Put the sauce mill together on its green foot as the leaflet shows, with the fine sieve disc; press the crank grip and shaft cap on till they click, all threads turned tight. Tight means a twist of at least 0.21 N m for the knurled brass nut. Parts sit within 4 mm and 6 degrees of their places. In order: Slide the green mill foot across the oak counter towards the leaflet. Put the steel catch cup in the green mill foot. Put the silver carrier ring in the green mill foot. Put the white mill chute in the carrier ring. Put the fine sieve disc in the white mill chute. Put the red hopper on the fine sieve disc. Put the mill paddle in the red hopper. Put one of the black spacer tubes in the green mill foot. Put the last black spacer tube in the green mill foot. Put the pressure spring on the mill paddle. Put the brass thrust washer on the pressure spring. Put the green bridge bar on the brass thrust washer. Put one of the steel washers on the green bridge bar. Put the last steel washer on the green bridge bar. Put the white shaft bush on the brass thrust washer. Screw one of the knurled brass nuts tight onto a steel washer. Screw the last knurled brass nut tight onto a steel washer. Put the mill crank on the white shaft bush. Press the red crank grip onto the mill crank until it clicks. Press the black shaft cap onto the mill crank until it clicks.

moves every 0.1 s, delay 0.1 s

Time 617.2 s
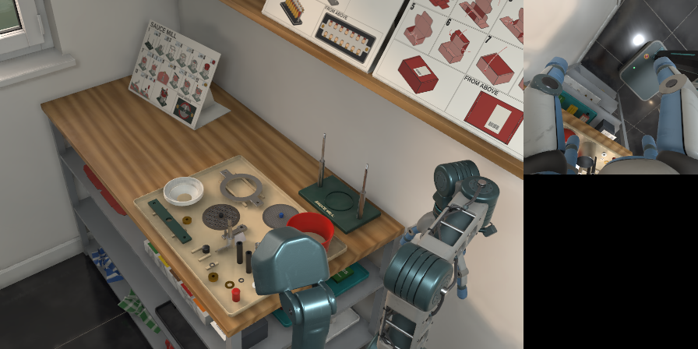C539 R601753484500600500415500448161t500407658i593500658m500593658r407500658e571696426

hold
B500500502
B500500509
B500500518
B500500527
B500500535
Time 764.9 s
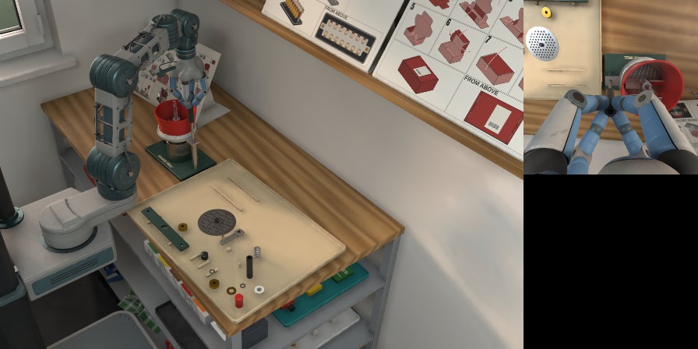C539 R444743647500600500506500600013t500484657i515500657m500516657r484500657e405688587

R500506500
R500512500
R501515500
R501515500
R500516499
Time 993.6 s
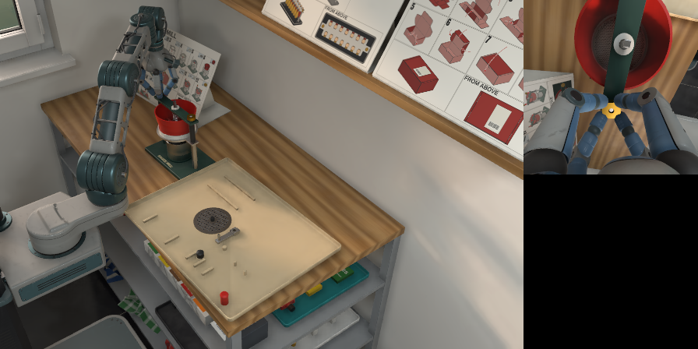C539 R415756683500600499400500501022t500481657i520500657m500521657r480500657e401705614

R500499500500556500500
R500499501500556500500e499501501
R500499501500556499500
R500499501501556499500
R501499501501557500500
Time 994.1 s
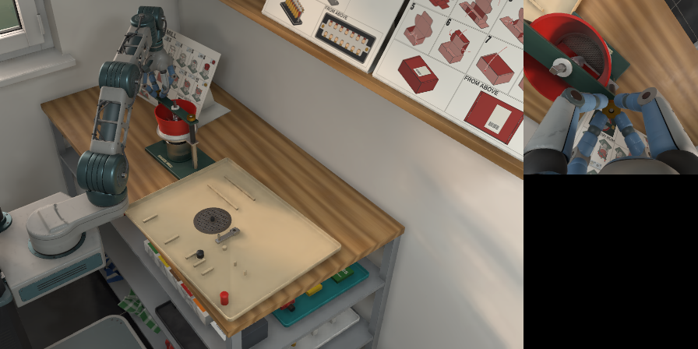C539 R414756683501600499449502586021t500481657i520500657m500521657r480500657e401706614

R501499501501557500500e500501501
R501499501500556500500
R501499501500556500500
R501499501500557500500
R502499501500557499500e499498500
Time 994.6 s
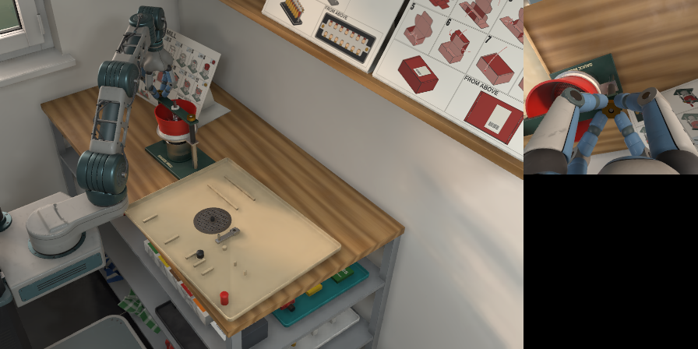C539 R414756683500600499548501588021t500481657i520500657m500521657r480500657e401705614

R502499501501556499500
R502499501501556500500
R502499501501556500500e497496500
R502499500500557500500
R502499500500557500500
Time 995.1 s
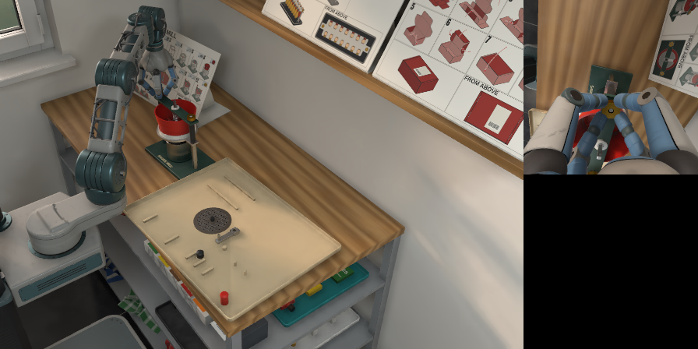C539 R414756683499600499600501504021t500481657i520500657m500521657r480500657e399704614

R502499500500556499500
R502499500500556499500e489490500
R502499500501556499500
R502499499501556499500
R502499499500557499500
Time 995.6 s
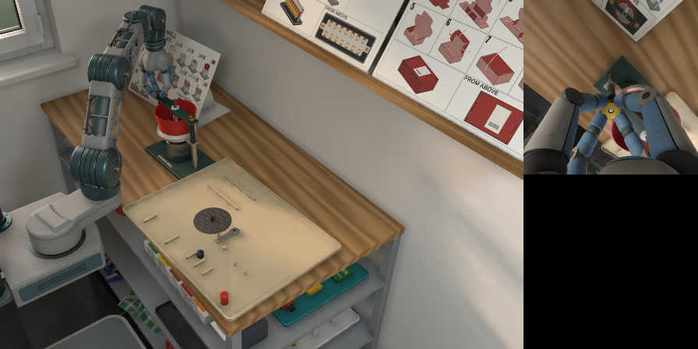C539 R414756683499600500554500416022t500481657i520500657m500521657r479500657e395701615

R501499499500557499500
R501500499500556499500
R501500499501556499500
R501499499500553499500
R501499499500533499500
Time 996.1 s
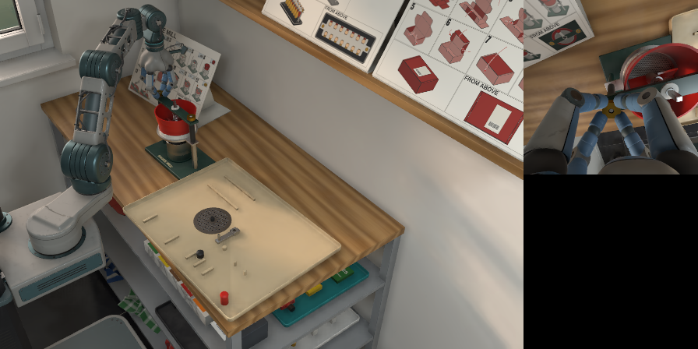C539 R414756683499600500455500410022t500481657i520500657m500522657r479500657e388700620

R500499499500512499500
hold
Rt500512495i481500490m500480490r521500489
Rt500507497i488500494m500487494r514500494
Rt500502499i496500498m500496498r505500498
R501499499500499499500t500499500i501500500m500501500r499500500
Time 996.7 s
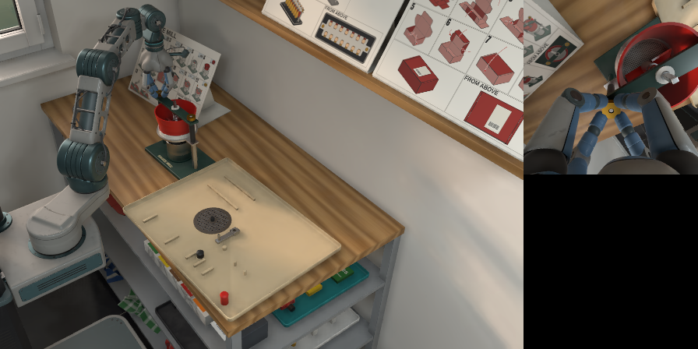C539 R414756683500600500439500421022t500481657i520500657m500522657r479500658e386700621

R500500499500498499500t500497500i503500500m500503500r497500500e497499501
R500500499500495500500t500496500i504500500m500504500r496500500e498501503
R500500500500477500500e502502501
R500501499500456500500t500497500m500501500
R500500499500446500500t500498500i502500500r499500499
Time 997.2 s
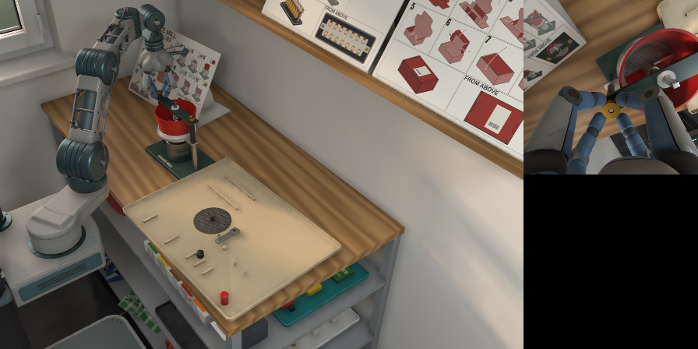C539 R415756683500600501451501413031t500477657i524500657m500526657r475500658e385700621

R500500500500445500500t500498500
R500500500500445501500
R501499500500444501500m500501500
R501498500500444501500
R500498500500445500500
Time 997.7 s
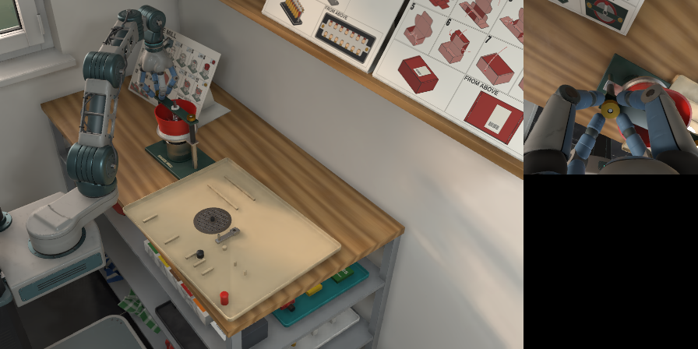C539 R415756683500600500548500412033t500474657i526500657m500526657r474500657e391700617

R500498501500445500500
R501498501500445501500e515507495
R502498501500445501500
R502498500500445501500e514512499
R500497501500445500500
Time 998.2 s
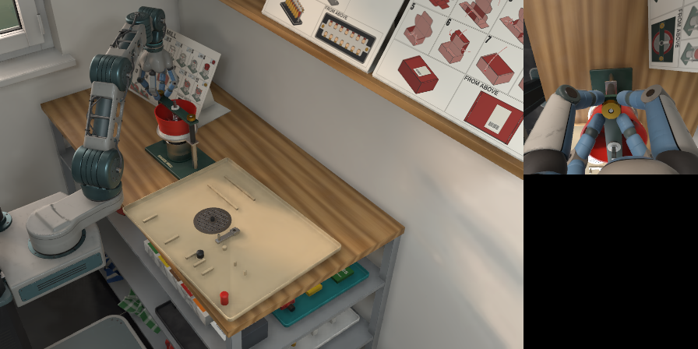C539 R414756683500600499600500496034t500474657i526500657m500527657r474500657e397701614

R500499501500445500500e507509501
R501500500500445501500e504508501
R500501500500445501500
R499500500500445500500
R500500500500444500500e502503500
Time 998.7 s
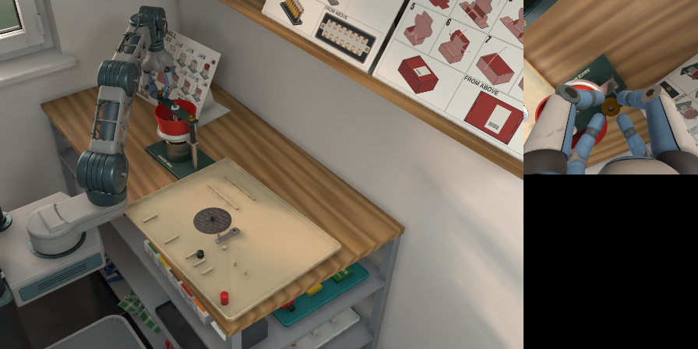C539 R415756683500600500556500583034t500474657i526500657m500527657r474500657e401705614

R501500500500444500500
R500500500500445500500
R499500500500445500500e501502500
R500500500500444500500
R501500499500444500500
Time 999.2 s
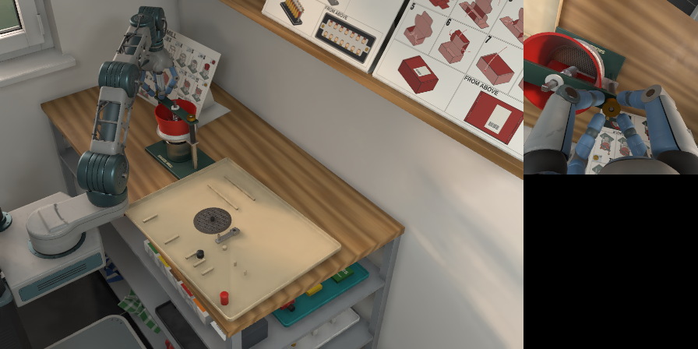C539 R414756683500600500459500591034t500474657i526500657m500527657r474500657e401706614

R500499500500445500500
R499499500500445500500
R500500500500444500500
R500500499500444499500
R500500500500444499500e503502499
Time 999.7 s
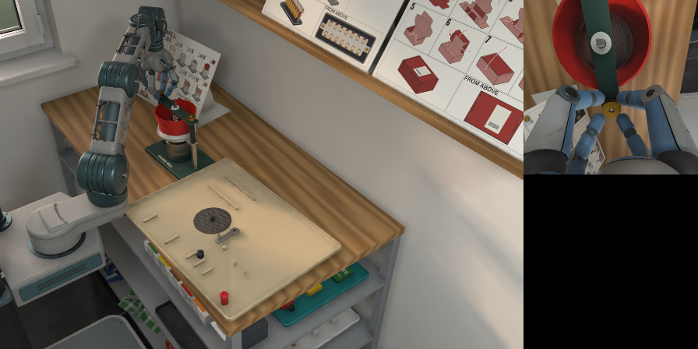C539 R415756683500600500401500512034t500474657i526500657m500527657r474500657e401705614

R501500500500445500500
R500500500500449501500e498501500
R499499500500467500500
hold
R501500500500498500500
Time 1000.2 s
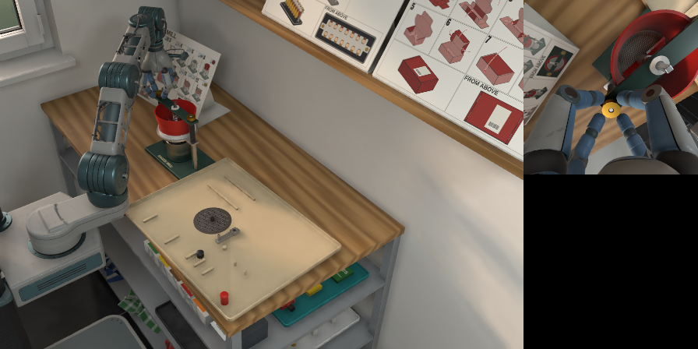C539 R414756683500600500428500431034t500474657i526500657m500527657r474500657e401706614

hold
hold
R500500499500501500500t500504500i496500500m500495500r504500500
hold
R499499499500501500500t500504500r504500500
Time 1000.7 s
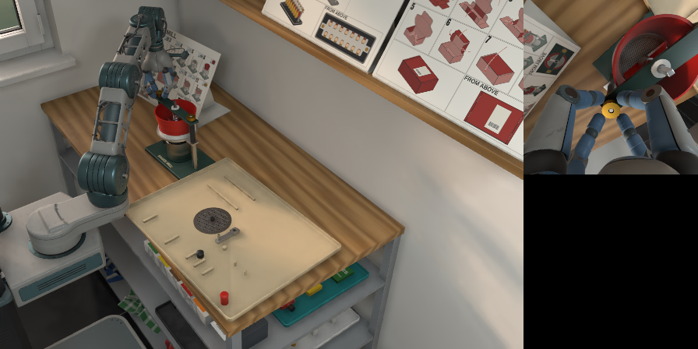C539 R415756683500600500429500430033t500475657i525500657m500526657r475500657e401706614

R500499500500505500500t500504500i496500500m500495500r499500500
R500500500500524500500t500499500i496500500m500501500
R500500500500544500500t500501500i501500500m500499500r501500500
R500500500500554500500t500506497i492500496m500489495r511500496e500500500
R500500500500556500500t500512494i483500491m500480490r520500491
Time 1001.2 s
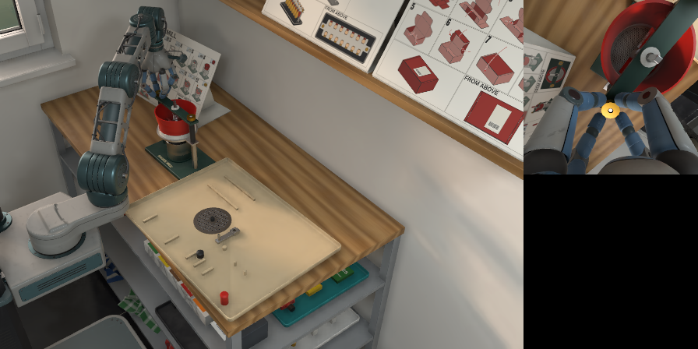C539 R415755683500600500410500457028t500477658i522500658m500524658r475500658e401705613

R500500500500557500500t500515492i477500487m500475486r524500487
R500500500500557500500m500477487r522500488e500500501
R500499500500557500500
R501499500500556500500r521500489
R501499500500556500500
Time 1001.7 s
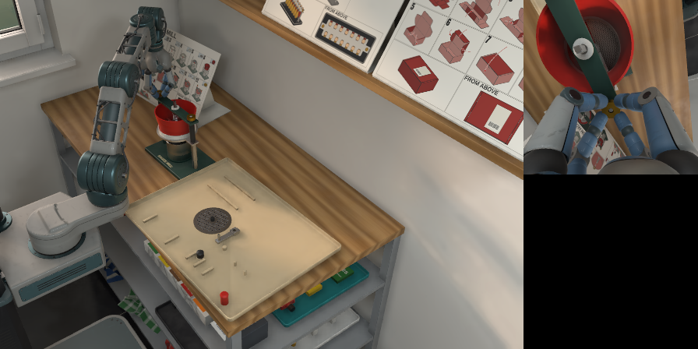C539 R414756683500600500417500556021t500481656i520500656m500521657r480500656e401705613

R501499500500556500500
R501499500500557500500
R501499500500557500500e497497501
R501499500500557500500
R501499500500556500500
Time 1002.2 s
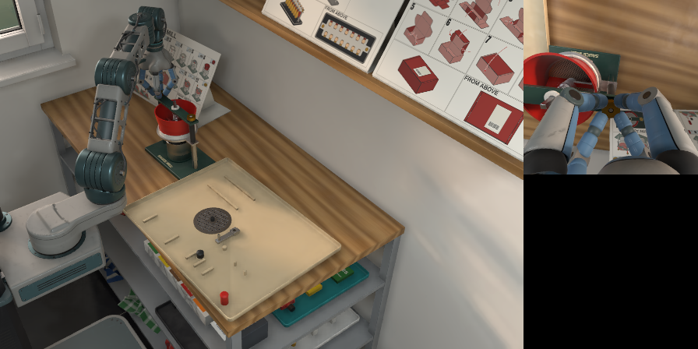C539 R414756683500600500506500600021t500481656i520500656m500520657r480500656e399703614

R501500500500556500500
R501500500500556500500
R501499500500557500500
R501500500500557500500
R501500500500556499500
